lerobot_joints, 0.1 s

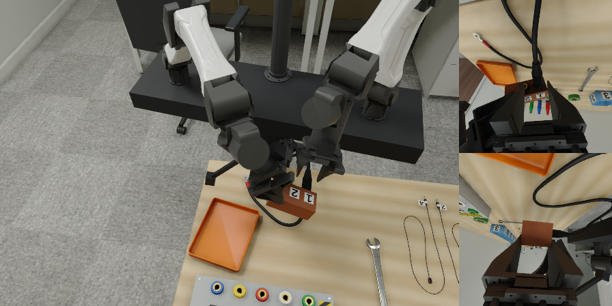R joints 39 45 60 44 53 -48, 437 107 124, -7 72 -69, -99 -13 -3, 50. L joints 24 -2 123 30 97 29, 370 160 117, 49 -9 -87, -8 99 -15, 45. Camera 854 154 754, -60 -23 -77, -31 95 -4
{"right_j1.pos": 39.3, "right_j2.pos": 45.3, "right_j3.pos": 60.4, "right_j4.pos": 44.2, "right_j5.pos": 53.0, "right_j6.pos": -48.3, "right_grip.pos": 67, "left_j1.pos": 24.2, "left_j2.pos": -1.8, "left_j3.pos": 122.6, "left_j4.pos": 29.8, "left_j5.pos": 96.8, "left_j6.pos": 29.4, "left_grip.pos": 60}

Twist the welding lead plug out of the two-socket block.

{"right_j1.pos": 39.3, "right_j2.pos": 45.3, "right_j3.pos": 60.4, "right_j4.pos": 44.2, "right_j5.pos": 53.0, "right_j6.pos": -48.3, "right_grip.pos": 52, "left_j1.pos": 24.0, "left_j2.pos": 0.7, "left_j3.pos": 124.0, "left_j4.pos": 26.0, "left_j5.pos": 96.8, "left_j6.pos": 28.9, "left_grip.pos": 60}
